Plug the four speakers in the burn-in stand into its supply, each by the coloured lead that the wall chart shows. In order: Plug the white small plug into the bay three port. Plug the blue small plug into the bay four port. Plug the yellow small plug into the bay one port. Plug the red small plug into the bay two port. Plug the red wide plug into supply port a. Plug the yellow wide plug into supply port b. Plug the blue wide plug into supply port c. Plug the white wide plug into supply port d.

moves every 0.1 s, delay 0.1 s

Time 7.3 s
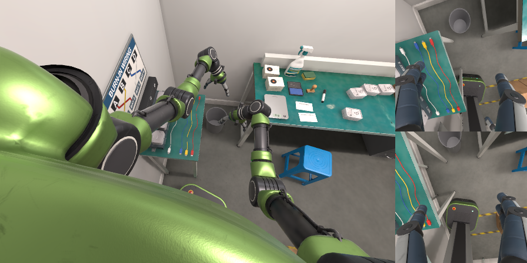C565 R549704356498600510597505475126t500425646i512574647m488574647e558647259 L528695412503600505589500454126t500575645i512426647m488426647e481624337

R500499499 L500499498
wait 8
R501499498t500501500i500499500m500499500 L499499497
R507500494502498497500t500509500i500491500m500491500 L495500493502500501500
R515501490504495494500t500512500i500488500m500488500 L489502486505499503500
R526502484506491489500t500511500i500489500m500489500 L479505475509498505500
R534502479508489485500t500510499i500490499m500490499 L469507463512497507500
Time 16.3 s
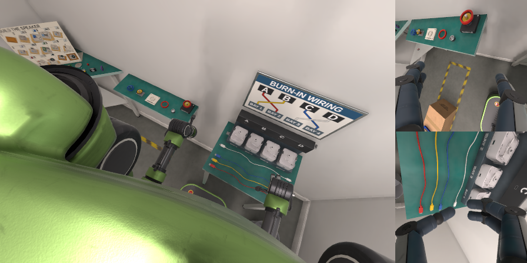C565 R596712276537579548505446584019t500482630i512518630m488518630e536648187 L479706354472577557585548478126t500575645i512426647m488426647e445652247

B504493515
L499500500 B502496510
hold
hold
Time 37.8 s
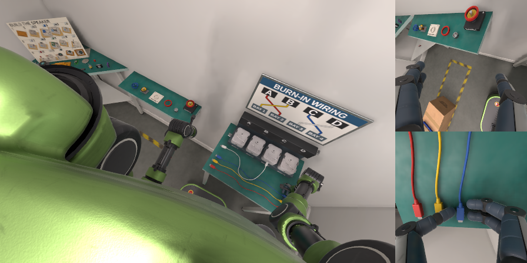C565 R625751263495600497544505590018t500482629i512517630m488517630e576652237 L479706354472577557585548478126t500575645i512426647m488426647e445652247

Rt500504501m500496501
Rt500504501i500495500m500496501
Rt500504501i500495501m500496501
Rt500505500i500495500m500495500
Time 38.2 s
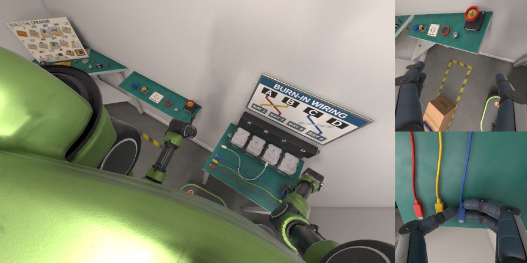C565 R625751263495600497544505590008t500487630i512511631m488512631e576652237 L479706354472577557585548478126t500575645i512426647m488426647e445652247

Rt500502499i500498499m500498499
Rt500509494i500493496m500493496
Rt500515490i500489493m500489493
Rt500516489i500488493m500487493
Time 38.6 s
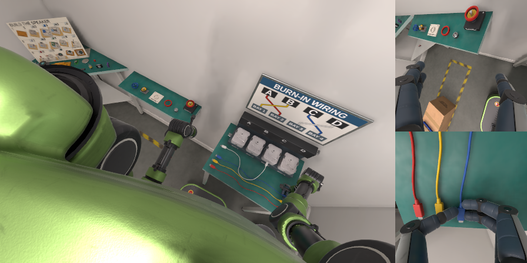C565 R625751263495600497544505590005t500488628i512509630m488512630e576652237 L479706354472577557585548478126t500575645i512426647m488426647e445652247

hold
hold
hold
Rt500514492
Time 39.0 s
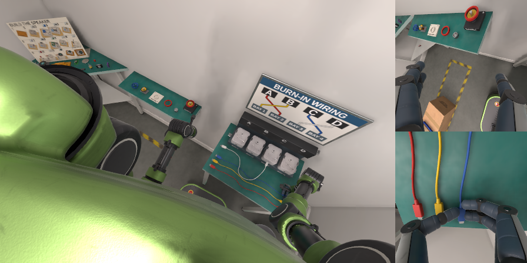C565 R625751263495600498544505590004t500489627i512509630m488512630e576652237 L479706354472577557585548478126t500575645i512426647m488426647e445652247

hold
R499500499
R499497499500499500500
R500493499501498500500
R499489499502496499500
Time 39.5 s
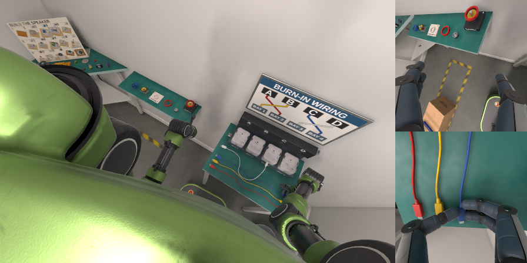C565 R625750263495600498543504590003t500491626i512510630m488512631e575652236 L479706354472577557585548478126t500575645i512426647m488426647e445652247

R499485500505492497500
R499483501507488495500
R499481501510484494500
R499481502512481494500
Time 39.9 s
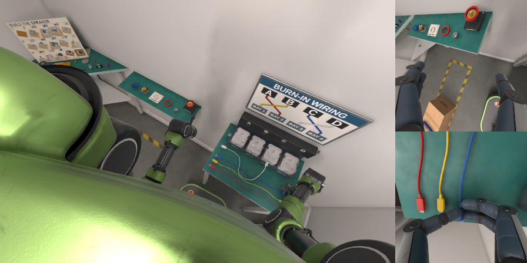C565 R625745264499600506530495595001t500492626i512509631m488511631e568654231 L479706354472577557585548478126t500575645i512426647m488426647e445652247

R499482502513479494500
R499482502513479494500
R499482502513479495500
R500482502513479496500
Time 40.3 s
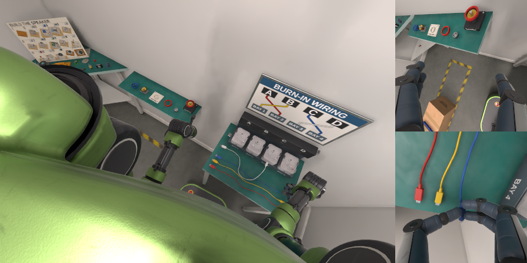C565 R625739265502598519509481598001t500493626i512509631m488511631e558656224 L479706354472577557585548478126t500575645i512426647m488426647e445652247

R500482502513478497500
R500482502513478498500
R499483504513478499500
R498485505513478500500
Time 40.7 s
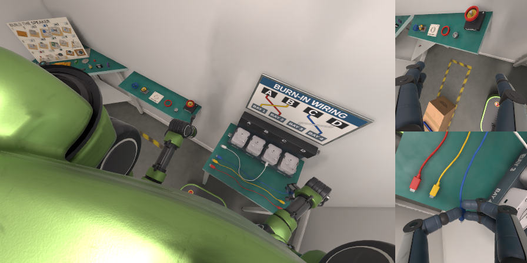C565 R625734266497594533484467593001t500493626i512509631m488512631e552656220 L479706354472577557585548478126t500575645i512426647m488426647e445652247

R495488509513478501500
R493491511513478502500
R491493513513478503500
R491495514512478504500
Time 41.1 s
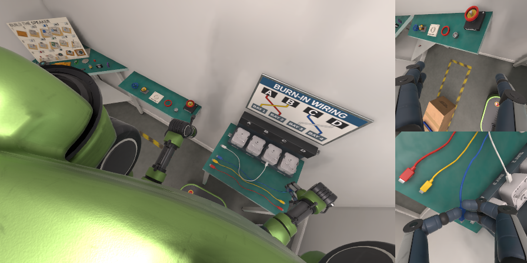C565 R623730270486588545463453580001t500493626i512510631m488512632e550656219 L479706354472577557585548478126t500575645i512426647m488426647e445652247

R491496515512478505500
R492498516511478506500
R494502515510478508500
R498506514510478508500
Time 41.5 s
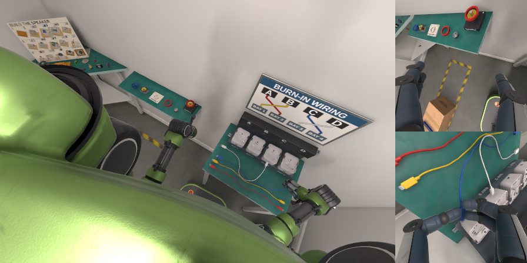C565 R620729276468581550448441562001t500493626i512510631m488512632e554656221 L479706354472577557585548478126t500575645i512426647m488426647e445652247

R501510514509478509500
R504513514508479510500
R505515514507479510500
R505515513507481510500
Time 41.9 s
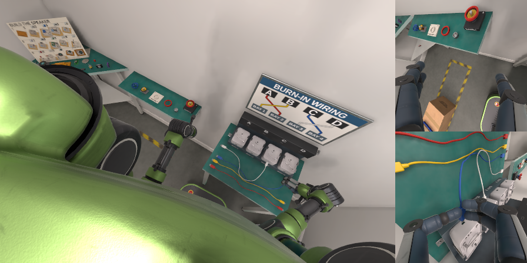C565 R620733281447571546443430542001t500493626i512510631m488512632e565655226 L479706354472577557585548478126t500575645i512426647m488426647e445652247

R503513513505485508500
R501510513504489506500
R500507512
R499505511
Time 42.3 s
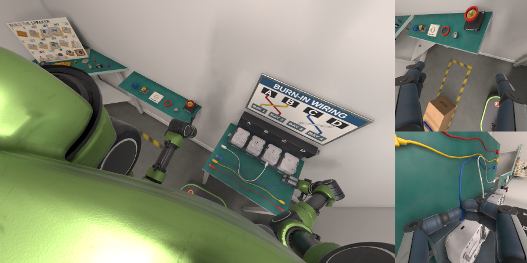C565 R620738285434564541444423529001t500493626i512510631m488512632e576652232 L479706354472577557585548478126t500575645i512426647m488426647e445652247

R499503509
R499502507
hold
hold
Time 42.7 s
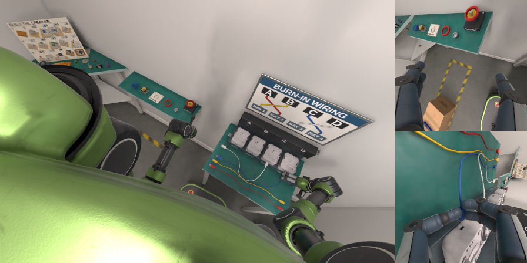C565 R621738287435564541443423529001t500493626i512510631m488512632e578652234 L479706354472577557585548478126t500575645i512426647m488426647e445652247

hold
hold
R501499503498501500500
R503499506497501499500
R505499508
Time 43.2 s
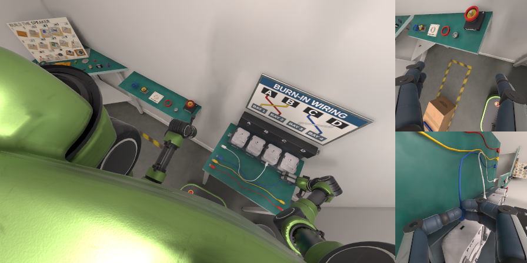C565 R621738289435564540443424531001t500493626i512510631m488512632e579652234 L479706354472577557585548478126t500575645i512426647m488426647e445652247

R505500508
R505499508499501500500
R505499508
R505498508
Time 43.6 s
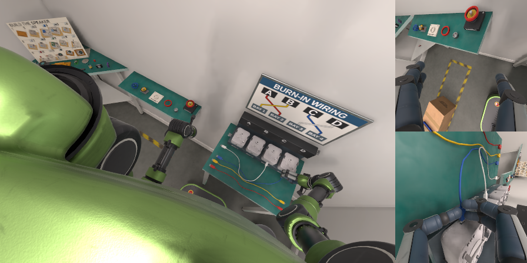C565 R623739291435565539444424533001t500493626i512510631m488512632e581650236 L479706354472577557585548478126t500575645i512426647m488426647e445652247

R506498510
R507497512
R508497513
hold
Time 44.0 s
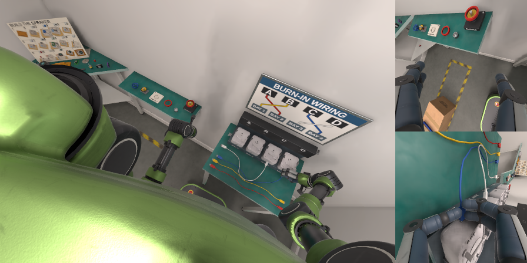C565 R624738293435565539444424533001t500493626i512510631m488512632e584649239 L479706354472577557585548478126t500575645i512426647m488426647e445652248

R506497510501500499500
hold
hold
R502498505
R500498500
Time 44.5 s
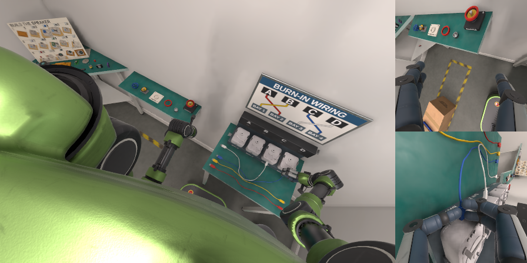C565 R624738293435565539444424533001t500492626i512509631m488512632e584649239 L479705355472577557585548478126t500575645i512426647m488426647e445652248

R498499498
R498499497
hold
hold
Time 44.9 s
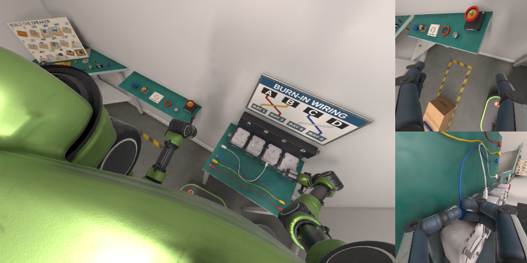C565 R624738292436565540443424533001t500493626i512509631m488512632e582650237 L479706354472577557585548478126t500575645i512426647m488426647e445652247

hold
hold
R499499499
hold
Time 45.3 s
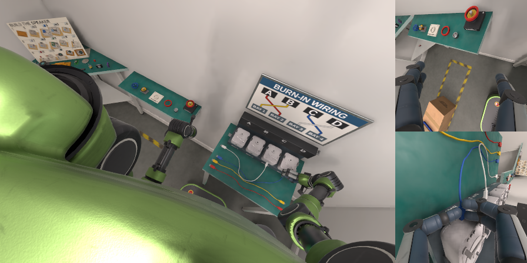C565 R624738292436565540443424532001t500493626i512509631m488512632e582650237 L479706354472577557585548478126t500575645i512426647m488426647e445652247

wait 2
Ri500487492m500486491
Rt500507496i500491494m500489493
Rt500498500i500499497m500497496
Rt500491503i500507499m500504498
Rt500489504i500508500m500506499
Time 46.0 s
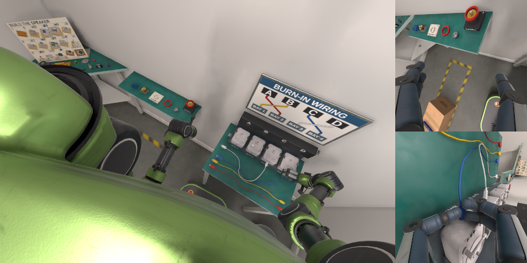C565 R624738292436565540443424532004t500490626i512510629m488513631e582650237 L479706354472577557585548478126t500575645i512426647m488426647e445652247

Rt500489504i500508501m500506499
Rt500495502i500504501
Rt500499500m500501500
hold
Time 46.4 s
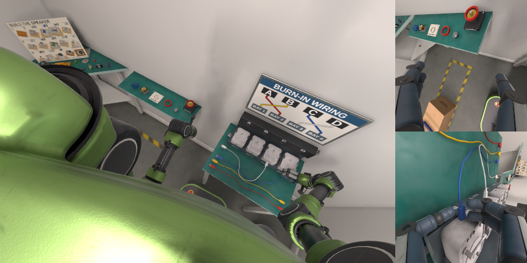C565 R624738292436565540443424532020t500481630i512517631m488518630e582650237 L479706354472577557585548478126t500575645i512426647m488426647e445652247

R499497499
R499494497
R498488494
R497482492500501500500
R494477489499503499500
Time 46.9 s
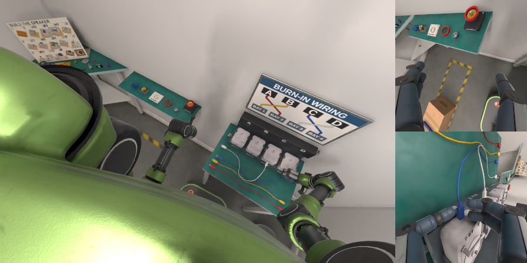C565 R623735290436565540443424533019t500481629i512517631m488518630e580651235 L479706354472577557585548478126t500575645i512426647m488426647e445652247

R492475486498506497500
R489479483497511495500
R489485480496516494500
R490491479495519493500
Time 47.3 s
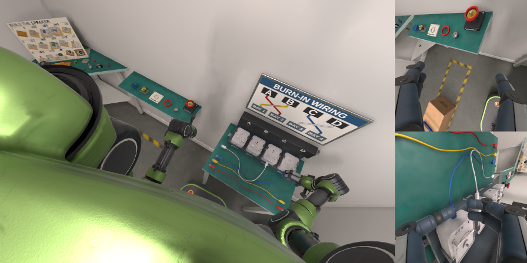C565 R621729286442569543443428539019t500481629i512517631m488518630e569654229 L479706354472577557585548478126t500575645i512426647m488426647e445652247

R491495478493521492500
R492498478492522491500
R493499478492523492500
R494500478491523492500
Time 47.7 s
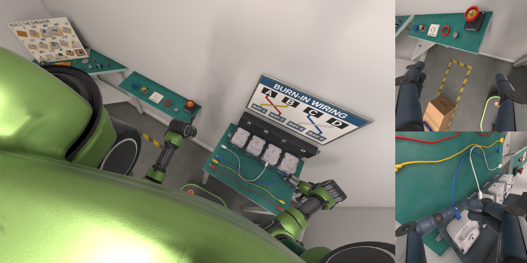C565 R619728279462578550450438560019t500481629i512518631m488518630e556656222 L479706354472577557585548478126t500575645i512426647m488426647e445652247

R495501478491523493500
R495501479490522493500
R495501479490522494500
R495501479490522495500
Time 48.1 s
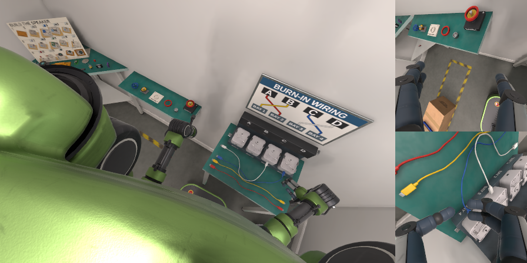C565 R618728273480585549461447576019t500481629i512518631m488518630e548656217 L479706354472577557585548478126t500575645i512426647m488426647e445652247

R495501479489523496500
R495502479489523496500
R495501480489523497500
R495502480489522498500
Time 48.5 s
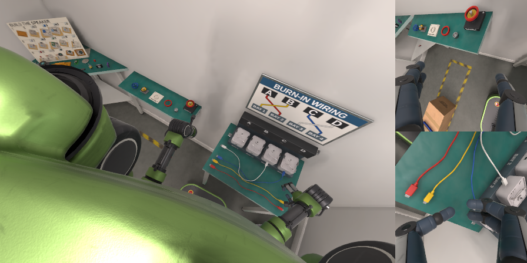C565 R617729265498592540483461590019t500481629i512518631m488518630e543655214 L479706354472577557585548478126t500575645i512426647m488426647e445652247

R496502481488522499500
R498506483488522499500
R499509486488523500500
R501514490488523500500
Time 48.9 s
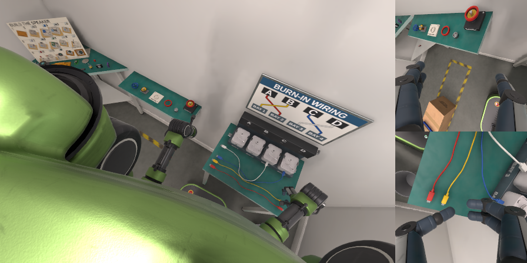C565 R616730259507596528504471596019t500481629i512518631m488518630e543655214 L479706354472577557585548478126t500575645i512426647m488426647e445652247

R503518494488522501500
R504520496489521502500
R505519497490520503500
R503515498492516502500
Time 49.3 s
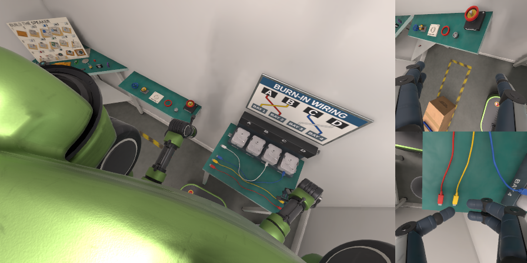C565 R617736257511599513529484595019t500481629i512518631m488518630e550656218 L479706354472577557585548478126t500575645i512426647m488426647e445652247

R502510498494511502500
R501506499497506501500
R501503499499503501500
hold
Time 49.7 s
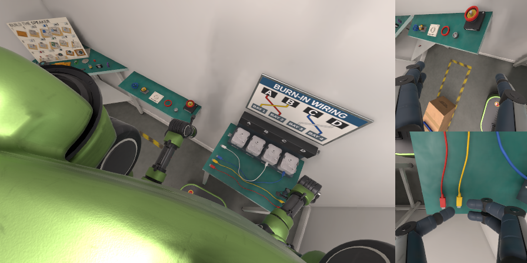C565 R618740256510599505541491591019t500481629i512518631m488518630e554656221 L479706354472577557585548478126t500575645i512426647m488426647e445652247

R499500499500501500500
hold
hold
hold
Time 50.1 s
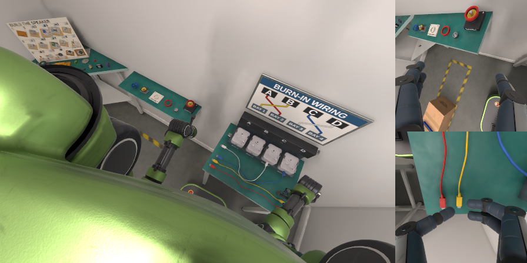C565 R618740256510599505542491590019t500481629i512518631m488518630e554656221 L479706354472577557585548478126t500575645i512426647m488426647e445652247

hold
R500505499498500503500
R500510499496501507500
R501518499494501511500
R502523500494502512500
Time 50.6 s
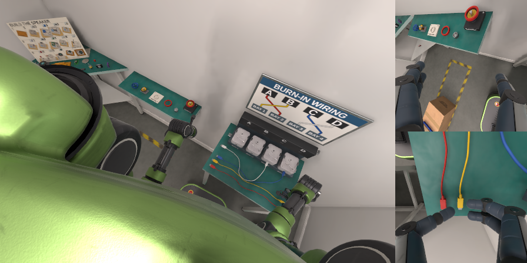C565 R619744256502600501543499590019t500481629i512518631m488518630e559656224 L479706354472577557585548478126t500575645i512426647m488426647e445652247

R501524500495501510500
R501521500497501507500
R499514499
R499509499499500501500
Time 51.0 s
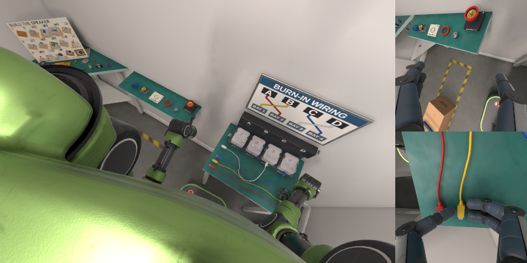C565 R618751256494600497544506590019t500481629i512518631m488518630e567655230 L479706354472577557585548478126t500575645i512426647m488426647e445652247

hold
hold
hold
Rm500500501
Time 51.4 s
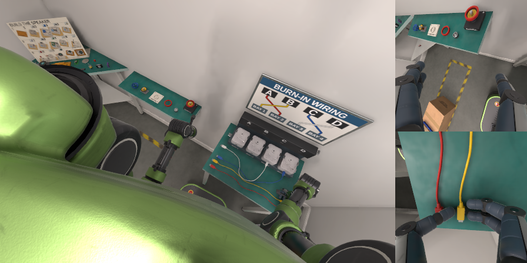C565 R619751256494600496544506590019t500481629i512517630m488517630e568654231 L479706354472577557585548478126t500575645i512426647m488426647e445652247

hold
hold
Rt500505500i500495500m500496501
hold
Ri500495500m500496501
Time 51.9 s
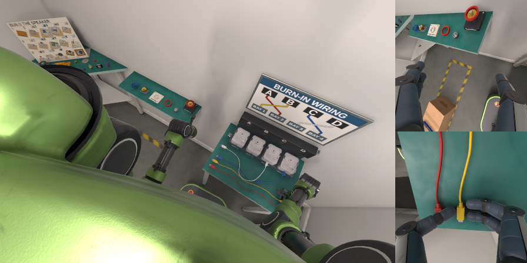C565 R619751256495600496544506590013t500484629i512514630m488515630e568654231 L479706354472577557585548478126t500575645i512426647m488426647e445652247

Rt500504500i500495500m500496500
Rt500504501i500495501m500496501
Rt500499501i500495500m500501501
Rt500504497i500497497m500497498
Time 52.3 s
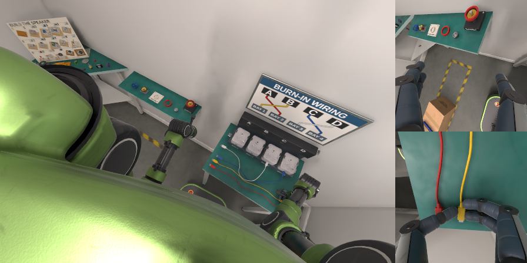C565 R619751256495600496544506590008t500487630i512510631m488512631e568654231 L479706354472577557585548478126t500575645i512426647m488426647e445652247

Rt500512492i500491494m500491495
Rt500517489i500488493m500487494
hold
Rt500514491
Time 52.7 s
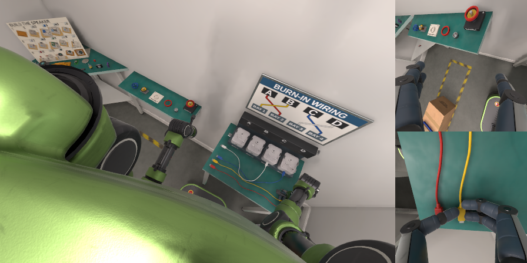C565 R619751256494600496544506590004t500489627i512509630m488512630e568654231 L479706354472577557585548478126t500575645i512426647m488426647e445652247

Rm500488494
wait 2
R499500499
R499498499
R499494500501499499500
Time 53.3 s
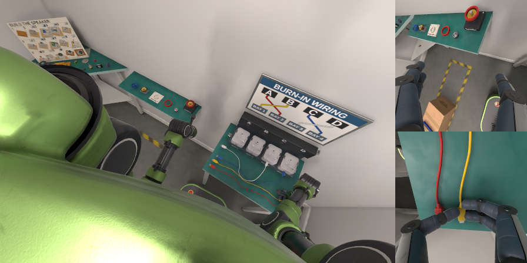C565 R619751256494600496544506590004t500489627i512509630m488512630e568654230 L479706354472577557585548478126t500575645i512426647m488426647e445652247

R498488501502498498500
R495482504504495496500
R492477508507491493500
R489473512511488490500
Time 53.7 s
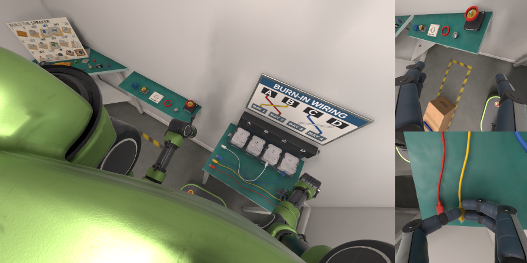C565 R617745258500600501538499593001t500492625i512509630m488511631e562656227 L479706354472577557585548478126t500575645i512426647m488426647e445652247

R487471514513485489500
R486470516514484488500
R486471517515483488500
R484474519515482489500
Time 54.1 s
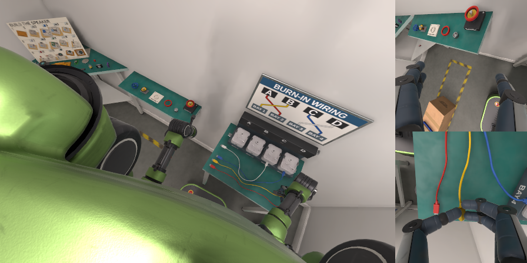C565 R614737263510598516522482596001t500492625i512509630m488511631e550656217 L479706354472577557585548478126t500575645i512426647m488426647e445652247

R480479520515482490500
R476485522516482491500
R471492524516481493500
R468496526516480494500
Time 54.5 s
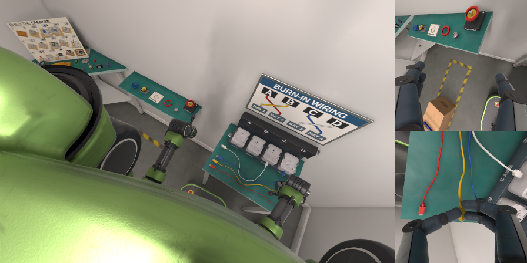C565 R607731271515593535499465594001t500492625i512509630m488512631e541654207 L479706354472577557585548478126t500575645i512426647m488426647e445652247

R466498528516480496500
R465499529516480497500
R465499530515479498500
R464499531514478500500
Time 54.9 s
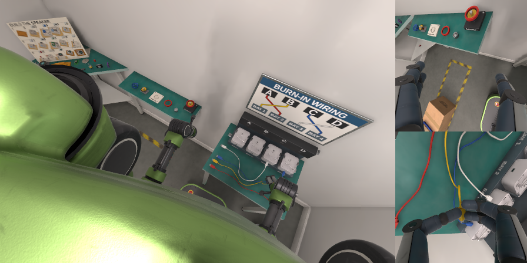C565 R594730283507583555474449582001t500492625i512509630m488512631e538652199 L479706354472577557585548478126t500575645i512426647m488426647e445652247

R464499532513478501500
R463499532512477503500
R462499533511477504500
R461499534509476506500
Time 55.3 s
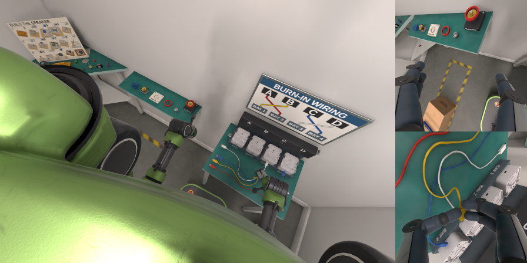C565 R582730294489575565456438565001t500492625i512509630m488512631e540652196 L479706354472577557585548478126t500575645i512426647m488426647e445652247

R461498536507476507500
R461498537505476507500
R460498537503476508500
R462500538501476509500
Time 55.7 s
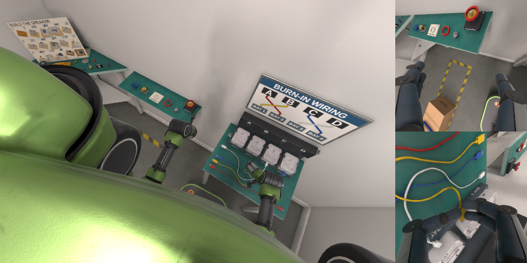C565 R570729304469571564447432550001t500492625i512509630m488512631e546654201 L479706354472577557585548478126t500575645i512426647m488426647e445652247

R464503539500476509500
R469509540498476510500
R474516541497477510500
R481519539496480509500
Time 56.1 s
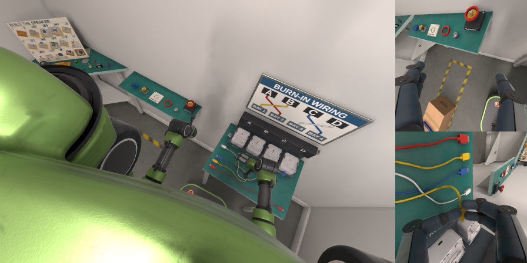C565 R558732317446567551443426536001t500492625i512509631m488512631e553656217 L479706354472577557585548478126t500575645i512426647m488426647e445652247

R486519533497485507500
R492515526498490504500
R495510519
R498506513
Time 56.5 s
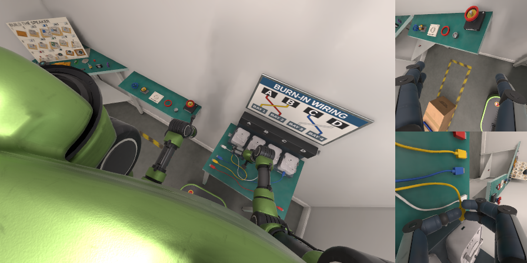C565 R554738327435564540443423530001t500492625i512509631m488512631e557655233 L479706354472577557585548478126t500575645i512426647m488426647e445652247

R499503508
R500502505500500500500
hold
hold
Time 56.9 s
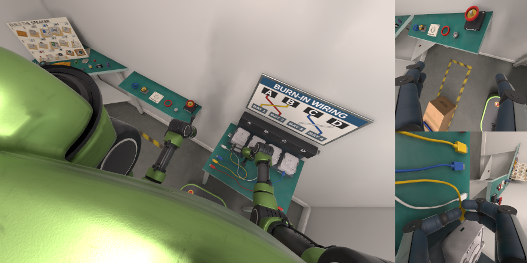C565 R554739329434564540443423530001t500492625i512509631m488512631e558655237 L479706354472577557585548478126t500575645i512426647m488426647e445652247

hold
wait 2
R502499502499502500500
R505498505499503499500
R506498508499504499500
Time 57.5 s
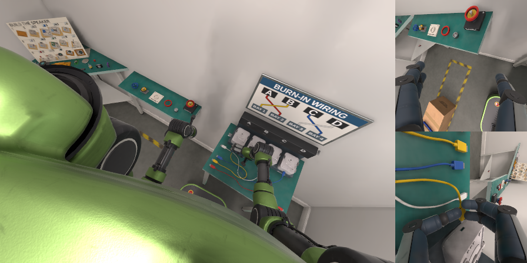C565 R555739330435564541444424531001t500492625i512509631m488512631e559654237 L479706354472577557585548478126t500575645i512426647m488426647e445652247

R506499507
R505499507
R505498507
R506498508
